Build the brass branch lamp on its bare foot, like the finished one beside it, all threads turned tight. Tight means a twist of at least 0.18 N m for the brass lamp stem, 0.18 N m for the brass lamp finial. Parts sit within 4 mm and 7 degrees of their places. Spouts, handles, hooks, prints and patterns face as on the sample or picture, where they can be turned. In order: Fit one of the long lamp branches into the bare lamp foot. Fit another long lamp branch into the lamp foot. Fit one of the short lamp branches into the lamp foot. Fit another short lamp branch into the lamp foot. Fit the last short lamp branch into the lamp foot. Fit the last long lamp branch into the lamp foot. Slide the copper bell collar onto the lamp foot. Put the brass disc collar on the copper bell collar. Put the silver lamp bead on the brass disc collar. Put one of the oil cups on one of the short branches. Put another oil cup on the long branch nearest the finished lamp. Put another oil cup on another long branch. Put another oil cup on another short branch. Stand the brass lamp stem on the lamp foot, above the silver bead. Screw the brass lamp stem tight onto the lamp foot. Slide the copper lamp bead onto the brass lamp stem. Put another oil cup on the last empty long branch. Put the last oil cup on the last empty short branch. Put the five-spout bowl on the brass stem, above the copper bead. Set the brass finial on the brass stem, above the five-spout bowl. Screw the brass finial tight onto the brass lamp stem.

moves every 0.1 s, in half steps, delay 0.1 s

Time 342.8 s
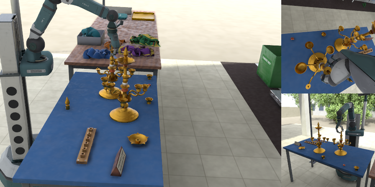C525 R462657742469580551543560432025t516528623i521568625m503567625e377573735

R498502498500520502500m501491497
R497502497500532502500i499483495
R497502497501542504500
R497502497501546504500
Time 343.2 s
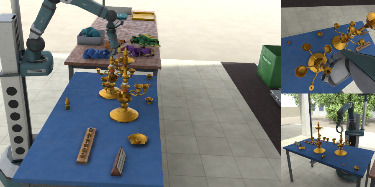C525 R462657742479580556530560426024t515528623i522568625m503568624e376572735

R495502497501546504500
R495502497501546504500
R495502497501546504500
R495502497500538502500
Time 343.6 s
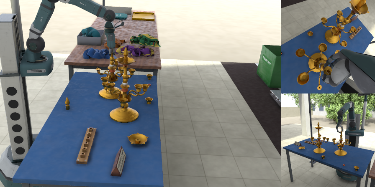C525 R462657742499580560504560420023t512529622i523567625m503568624e373571736

R497502497500528502500t506521493i497485495m502492498
hold
R498502498501506504500
hold
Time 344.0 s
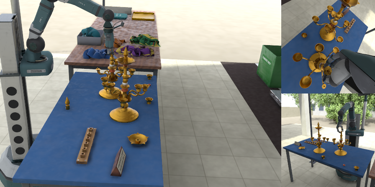C525 R462657742509580560491560421023t511529622i524567625m503569624e372571736

hold
R497502497500510502500
R497502497500520502500
R497502497500530502500
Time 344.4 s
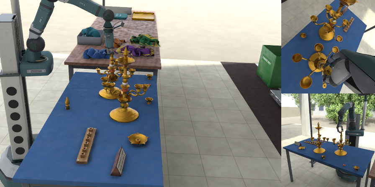C525 R462657742511580559487560421023t511530622i524567625m504569624e372571736

R495502497500538502500
R496502499500534502500
R496502499500526502500
Rt510521494m500490498
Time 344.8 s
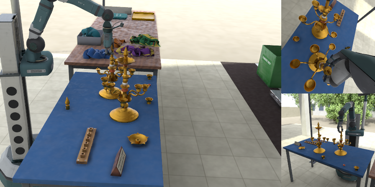C525 R462657742524580555469560427024t509530622i524567625m504570624e371570736

R498504498500506500500
hold
Rt508521494
Rt507520494
Rt506514496i497491497m501495498
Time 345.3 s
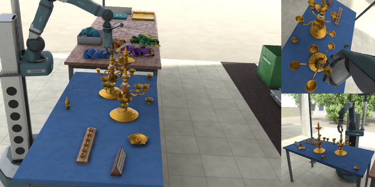C525 R462657742526580554466560428023t511529622i524566625m503568624e370570736

Rt505500501i498500500m501502500
Rt504491502i498507501m501506501
Rt503490502i498509501m501507501
R498502498t502491501i498509501m501506501
Rt502494500i498504500
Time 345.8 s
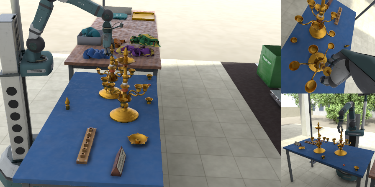C525 R462657741527580554465560428039t515520624i522573625m504574625e370570736

Ri499501500m500501500
Rt500500501i500499500m500499500
Rt499502500i500499500m500499500
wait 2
Rt500501500
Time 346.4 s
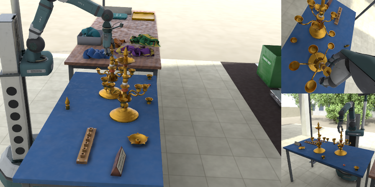C525 R462657741527580554465560428041t515519624i521575626m504575625e370570736

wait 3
R500488500
R500474500
R500454500
R500434498
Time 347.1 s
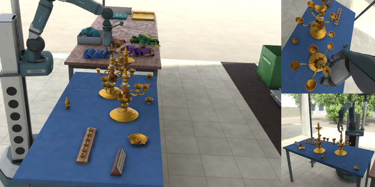C525 R462653741527580554465560428041t515519624i521575626m504575625e369570736

R501420494
R506422490500496500500t500501500
R541454501499486496500t500505499i500497499m500498499
R578496518498474492500t500501500i500499500m500499500
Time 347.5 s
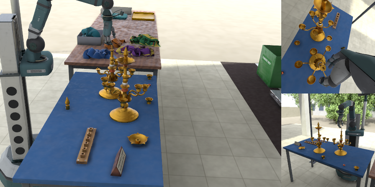C525 R463637740526580555468561427041t515519624i521575626m504575625e367569736

R592540535498464490500t500504500i500497500m500499500
R588566544497458488500t500499500i500500501
R582578547497454486500t500499500
R578586548497450484500i500501500
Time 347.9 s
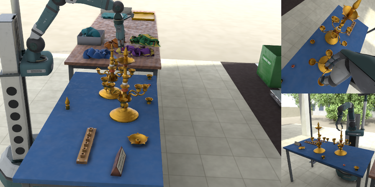C525 R484648749513579560498561421037t515521624i521573626m504573625e386578738

R577590551494446481500
R573590551493442479500
R569592552491438477500
R567594551489434478500
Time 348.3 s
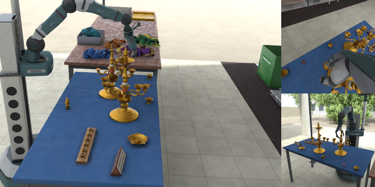C525 R498666759499581559535555424038t515521624i521574626m504573625e397586741

R565596553484430475500
R565596553482426473500
R561596552477424472500
R557596553475424471500
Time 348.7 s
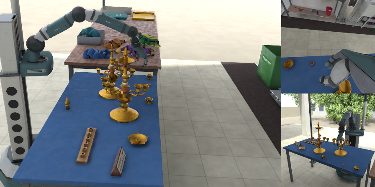C525 R512686769485589543578537450038t515521624i521574626m504573625e409601746

R552594552472424467500
R548590551470428468500
R541582544471436472500
R533572536474446475500
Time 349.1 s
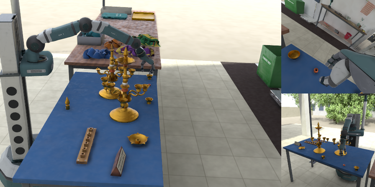C525 R523706779489598515599512497038t515521624i521574626m504573625e418619752

R524562525481462480500
R514556517489476486500
R506544509494488491500
R501532504
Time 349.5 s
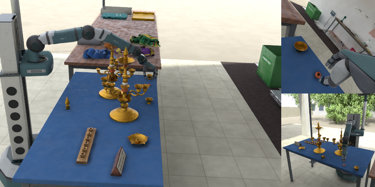C525 R528720783499600500598501521038t515521624i521574626m504573625e421632755

hold
R500504500500500500500
R500500500
hold
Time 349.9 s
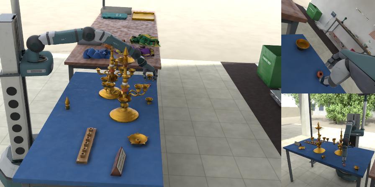C525 R528722783500600500598500522038t515520624i521574626m504573625e422635755

hold
R498500498 B501500500
R493500497 B503500500
R489500496 B506500500
R485500497 B508500500
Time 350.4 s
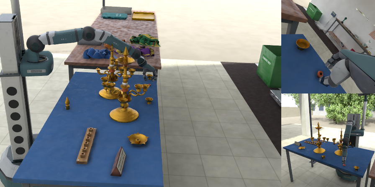C525 R528722783500600500598500522038t515520624i521574626m504573625e422634755

R481500496 B510500500
R476500495 B512500500
R474500493 B513500500
R472500494 B514500500
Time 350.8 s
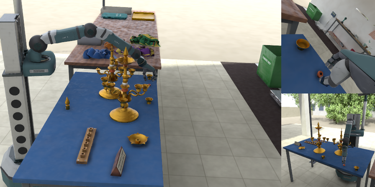C525 R528722783501600500598499522038t515521624i521574626m504573625e425628756

R470498494 B515500500
R470500494 B515500500
R472502492 B515500500
R472500492 B515500500
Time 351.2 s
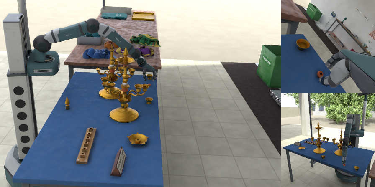C525 R528722783500600500598499522038t515520624i521574626m504573625e429621757

R474498493 B514500500
R474500495 B513500500
R478500495 B511500500
R483500496 B509500500
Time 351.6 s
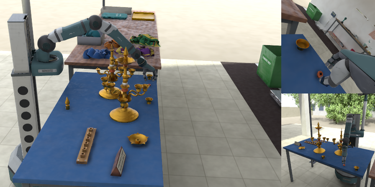C525 R528722783500600500598500522038t515521624i521574626m504573625e433615758

R485500497 B507500500
R489500498 B505500500
R494500499 B503500500
hold
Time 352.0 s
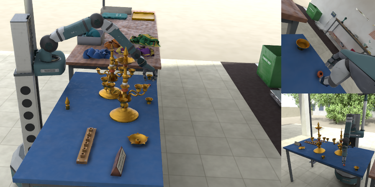C525 R528723783500600500598500522038t515521624i521574626m504573625e435613758

hold
hold
R500508500
R500518500
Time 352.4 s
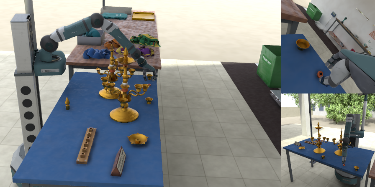C525 R528722783500600500598500522038t515521624i521574626m504573625e435613758

R500526500
R500530500
R502528500
R500524500
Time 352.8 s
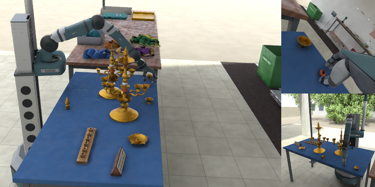C525 R528728783500600500598500522038t515521624i521574626m504573625e437616759

R500516500
R500512500
hold
hold
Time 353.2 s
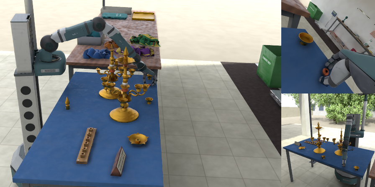C525 R528732783500600500598500522038t515521624i521574626m504573625e438619759

Rt500505500i500495500m500495500
hold
Ri500494500m500495500
Rt500504500i500494500m500495500
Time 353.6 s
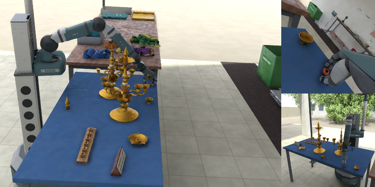C525 R528732783500600500598500522031t515524624i521570626m504570625e438619759

Rt500503500i500494500m500495500
Rt500503500i500494500m500495500
Rt500504500i500494500m500495500
Rt500504500i500494500m500495500
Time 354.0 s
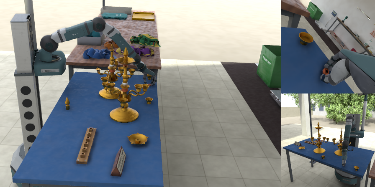C525 R528732783500600500598500522022t515527624i521564626m504564625e438619759

Rt500499500i500499499m500495500
Rt500504499i500496499m500499500
Rt501510497i500494497m500499498
Rt501516496i500492497m500498498
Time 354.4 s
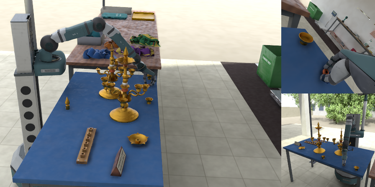C525 R528732783500600500598500522019t515527625i521561625m504561626e438619759

Rt501514496
R500496500i499492498m500496499
R500490500
R500486500t501512497
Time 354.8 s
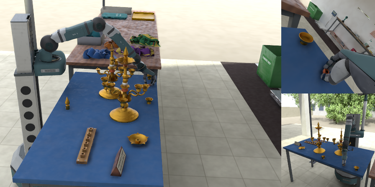C525 R528732783500600500598500522016t515530624i522560625m504562625e438619759

R500482500m501495498
R500474500
R500466500
R500468500
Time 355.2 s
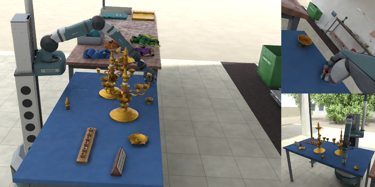C525 R528727783500600500598500522016t515530624i521560625m504562625e437616759

R500474500
R500484500
hold
hold
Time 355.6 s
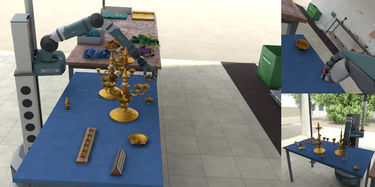C525 R528722783500600500598500522016t515530624i521560625m504562625e435612758

hold
R495492495
R488480490500502500500
R476462485502504502500
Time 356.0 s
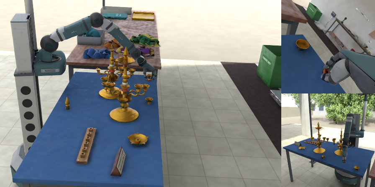C525 R527721783500600500598500522016t515530624i521560625m504562625e435611758

R467446479502506502500
R455428471502508502500
R445414463502508502500
R438406460502508502500
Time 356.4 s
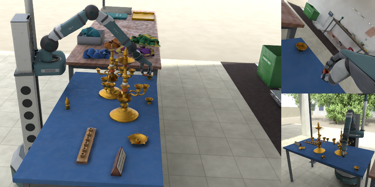C525 R519707778500600502599500517016t515530624i521560625m504562625e428599755

R438404459502510502500
R438404459502510502500
R436404459502508502500
R435406457500508502500
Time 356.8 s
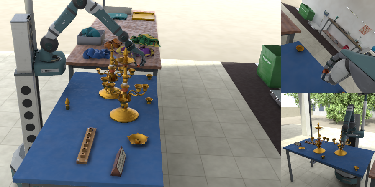C525 R505687769500600505599499510016t515530624i521560625m504562625e411581750

R435406457500508502500
R435406457500508502500
R435406455500508502500
R433406455498508502500
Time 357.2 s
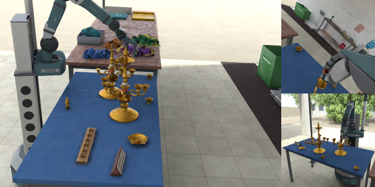C525 R490666760501600505600499504016t515530624i521560625m504562625e389569745

R433408455498506502500
R433408455496506501500
R432410454496506501500
R430414454497506503500
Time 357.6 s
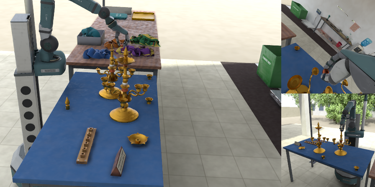C525 R475646750501600504600499499016t515530624i521560625m504562625e366565741

R435428457497504503500
R451466466496504501500
R470506476496502501500
R487524488
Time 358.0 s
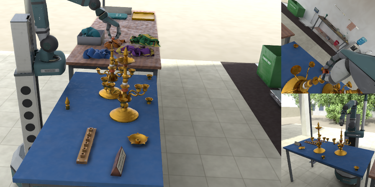C525 R463635743501600502600499496016t515530624i521560625m504562625e348565741

R497522495
R500514498
hold
hold
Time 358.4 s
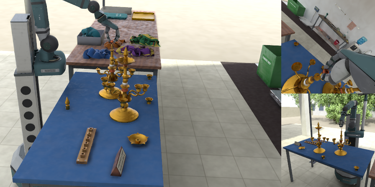C525 R462639742501600501600499496016t515530624i521560625m504562625e347565742

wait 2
R500504500
R500508500
R498510502
R498510502
